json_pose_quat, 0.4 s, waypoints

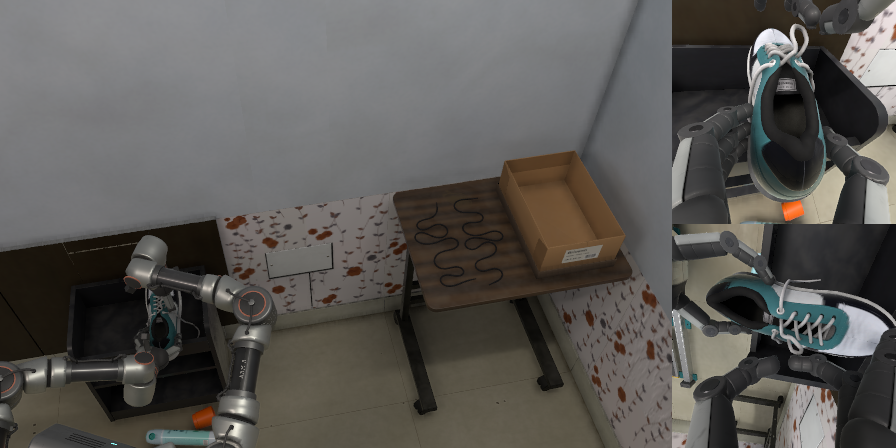R 659 -234 553, -2 0 -100, 99 11 -2, 8, tips 0 -14 129, 23 103 129, 0 12 130, -23 102 129. L 603 -184 470, 84 -34 -43, -38 -93 -1, 74, tips 0 49 145, 23 -41 147, 0 -43 147, -23 -47 147. Base. Camera -541 -318 2212, 60 -22 -77, -36 -93 -2
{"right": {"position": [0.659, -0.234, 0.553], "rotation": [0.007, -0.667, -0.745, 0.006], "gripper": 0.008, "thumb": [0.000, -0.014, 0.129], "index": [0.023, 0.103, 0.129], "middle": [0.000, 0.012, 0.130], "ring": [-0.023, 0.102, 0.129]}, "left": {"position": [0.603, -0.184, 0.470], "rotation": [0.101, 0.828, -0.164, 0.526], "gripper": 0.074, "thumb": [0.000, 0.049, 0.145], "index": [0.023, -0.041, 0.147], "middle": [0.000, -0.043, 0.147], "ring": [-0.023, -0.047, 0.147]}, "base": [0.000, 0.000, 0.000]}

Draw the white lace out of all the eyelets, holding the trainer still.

{"right": {"position": [0.654, -0.206, 0.545], "rotation": [0.007, -0.663, -0.749, 0.006], "gripper": 0.009, "index": [0.023, 0.102, 0.130]}, "left": {"position": [0.604, -0.184, 0.469], "rotation": [0.100, 0.828, -0.165, 0.526], "gripper": 0.059, "thumb": [0.000, 0.023, 0.142], "index": [0.023, -0.029, 0.145], "middle": [0.000, -0.029, 0.145], "ring": [-0.023, -0.035, 0.147]}}
